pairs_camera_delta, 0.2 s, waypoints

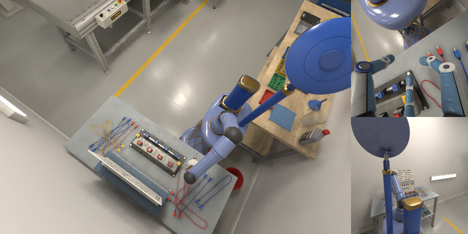R 140 300 1149, 23 -14 96, -8 98 16, 58, tips 0 -44 147, 29 17 147, -29 17 147. Base. Camera 1315, 7 -38 -92

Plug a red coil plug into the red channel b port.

position x=+9 y=+41 z=+29 rotation rx=+7.7 ry=+1.1 rz=+9.9 grip=-13 thumb thumb_x=+0 thumb_y=+12 thumb_z=+0 index index_x=-4 index_y=-2 index_z=+0 middle middle_x=+4 middle_y=-2 middle_z=+0
